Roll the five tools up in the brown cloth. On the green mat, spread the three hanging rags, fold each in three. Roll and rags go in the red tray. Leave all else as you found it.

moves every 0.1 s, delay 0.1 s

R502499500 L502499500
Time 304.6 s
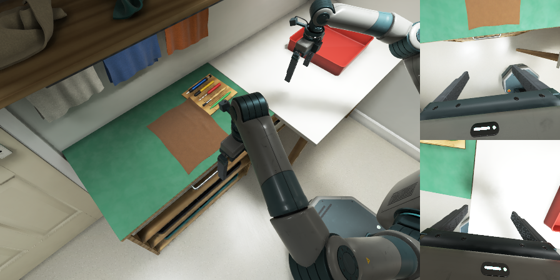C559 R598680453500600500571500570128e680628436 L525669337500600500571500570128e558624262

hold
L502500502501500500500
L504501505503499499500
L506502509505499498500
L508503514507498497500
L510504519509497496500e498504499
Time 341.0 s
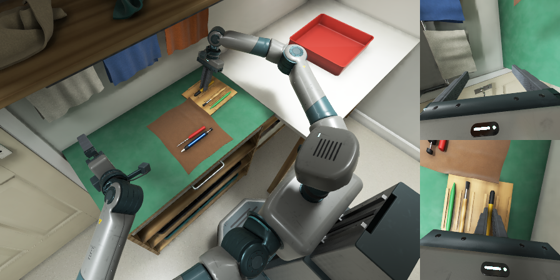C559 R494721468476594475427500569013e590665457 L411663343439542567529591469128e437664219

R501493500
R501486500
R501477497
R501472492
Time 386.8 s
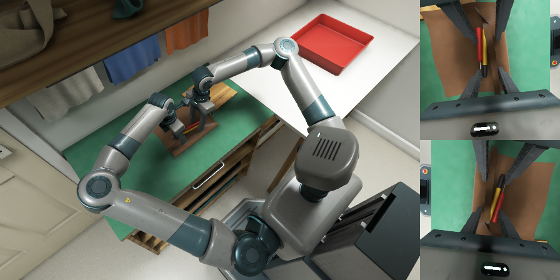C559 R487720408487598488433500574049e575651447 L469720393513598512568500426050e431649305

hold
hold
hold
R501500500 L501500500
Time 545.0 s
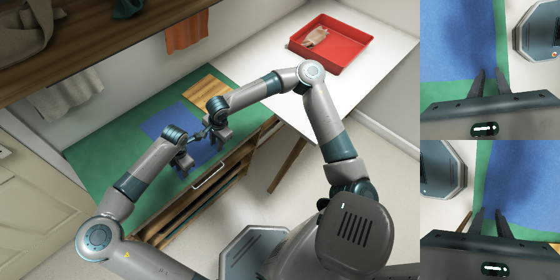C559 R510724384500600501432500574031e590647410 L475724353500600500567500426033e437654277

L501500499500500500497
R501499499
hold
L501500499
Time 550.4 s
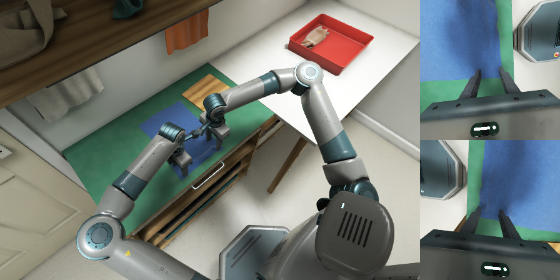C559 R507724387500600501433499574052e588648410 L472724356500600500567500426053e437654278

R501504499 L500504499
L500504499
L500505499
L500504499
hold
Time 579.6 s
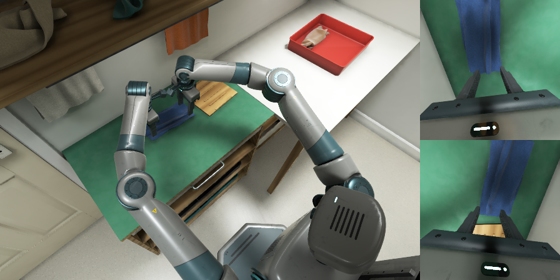C559 R474713428490599511434485573059e564651405 L436713399490599511567515427060e453656308

R513499485 L513498485 B514500500
R513499485 L513499484 B515500500
R513499485 L513500485 B515500500
R513499485 L513499485 B515500500
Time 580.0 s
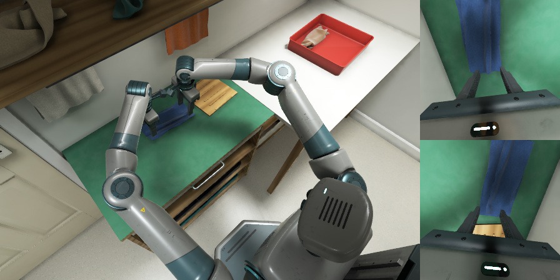C559 R474713428490599511433485573059e565649411 L436713399490599511567515427060e445654307

R514499485 L513499485 B514500500
R513499486 L513498486 B513500500
R512499488 L511499487 B512500500
R509498489e505497501 L510499489 B510500500
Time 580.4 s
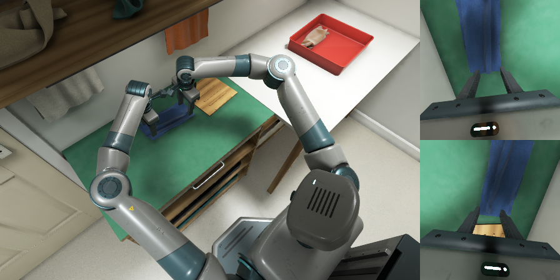C559 R474713428490599511434485573059e566648418 L436713399490599511567515427060e437653307

R507499491 L508500491 B508500500
R506498493 L506499493 B505500500
R505499496 L504498495 B503500500
R503499497
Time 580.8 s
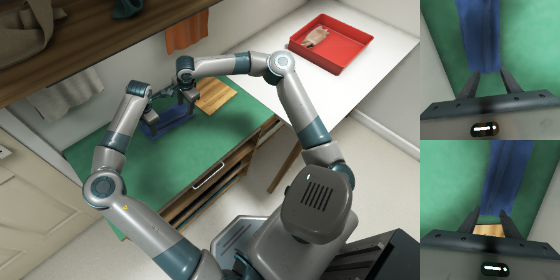C559 R474713428490599511434486573059e566646421 L436713399491599511567514427060e433653307

hold
hold
R500501500499500499497 L499501501499500499497
R499504501497500497491 L498504503497500497490
R497508502495500495500 L496508506495500495500
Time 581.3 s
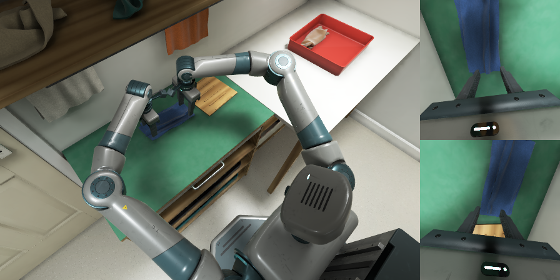C559 R475713428491599510433486573059e566646421 L437712399491599511567514427058e433653307

R496511502493500494487 L494511508493500494496
R497512501493500494500 L494512508493500495500
R498512501494500495500 L495512507494500495500
R499511500 L498511504
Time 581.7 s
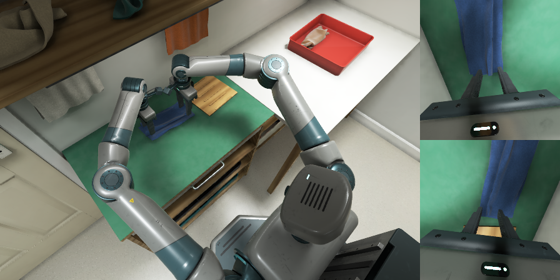C559 R473716429497600503433496574046e560650420 L435716402498600503567504426046e437657314

R499510499 L499510502
R500510499 L499511499
R500510500 L500510499
R500509500 L500509499
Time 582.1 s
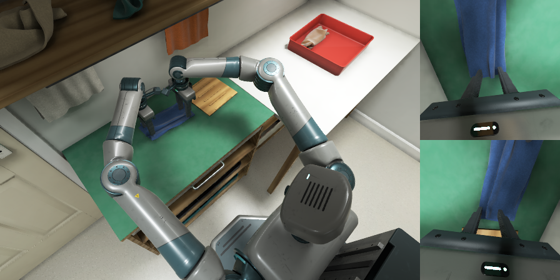C559 R473720429500600500433500574046e558653420 L434720403500600500567500426046e439660318

R500507500 L500506500
hold
L500501499
L501500499
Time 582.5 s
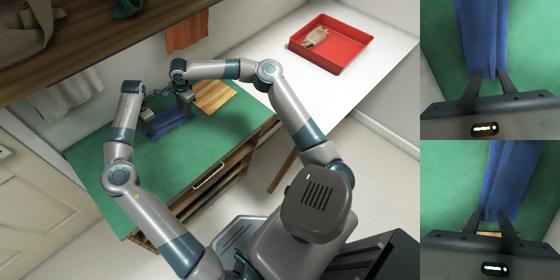C559 R473723429500600500433500574046e558655420 L434723403500600500567500426046e438661317

hold
hold
R501499499500500500494 L501499499500500500494
hold
hold
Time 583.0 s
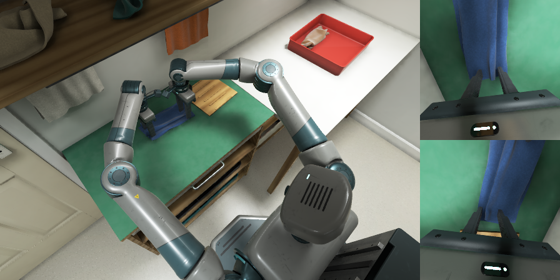C559 R473723429500600500433500574040e558655420 L434723403500600500567500426039e438662318

hold
R500499499500500500494 L500499499500500500494
hold
hold
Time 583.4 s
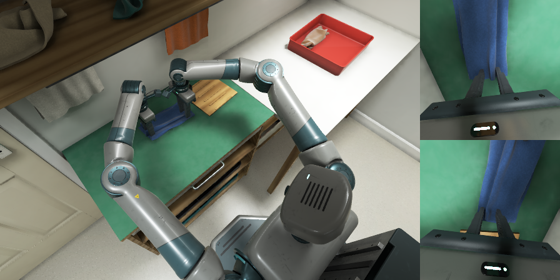C559 R473723429500600500433500574034e558655420 L434723403500600500567500426034e439662318

hold
R501499499500500500494 L501499499500500500494
hold
hold
hold
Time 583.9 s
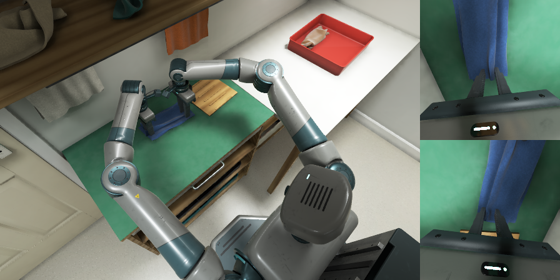C559 R473723429500600500433500574028e558655420 L434723403500600500567500426028e439662318

R500499500500500500494 L500499499500500500494
hold
hold
hold
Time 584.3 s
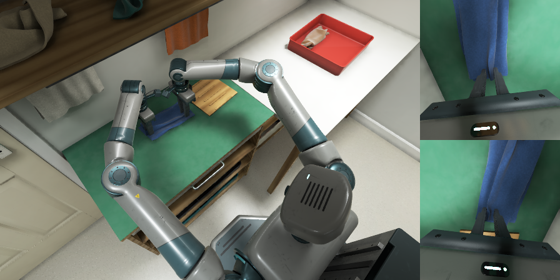C559 R473723429500600500433500574022e558655420 L433723403500600500567500426022e439662318

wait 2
R501499499501500500478 L501499499500500500490
L501499499500500500490
L501499499500500500490
R501500499 L501499499500500500494
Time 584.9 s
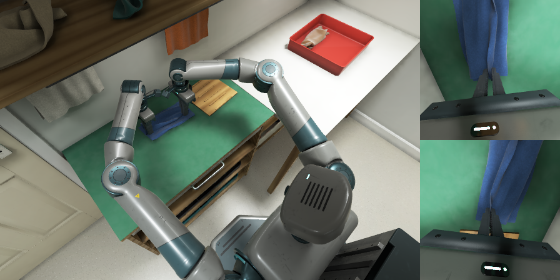C559 R473723429500600500433500574003e558655420 L433723403500600500567500426012e439662318

L500499499500500500494
L500499499500500500494
hold
hold
hold
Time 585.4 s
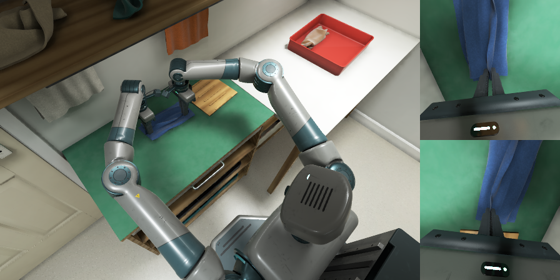C559 R472723429500600501433499574003e558655420 L433723403500600500567499426003e439662318

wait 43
R501499499 L501497499
R501497500 L501495499
R500493500 L501491499
R500490500 L501488499501500501500
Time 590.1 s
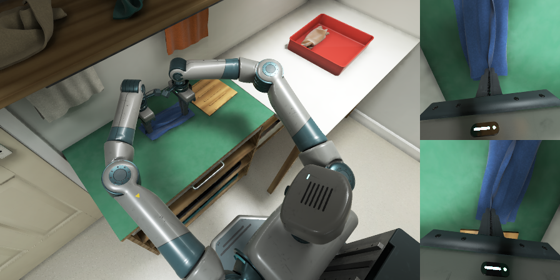C559 R472722429500600500433500574003e558655420 L433722403500600500567499426003e439661318

R500488500499500500500e494495496 L501486499
R500487500 L500486499
R500486501 L500486499
R499487501 L501487499
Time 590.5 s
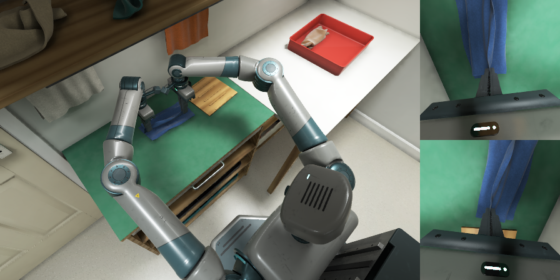C559 R472719430500600499433500574002e557653419 L433718403500600501567501426003e439659318

R499489500 L501489499
R499491500 L501491499
hold
hold
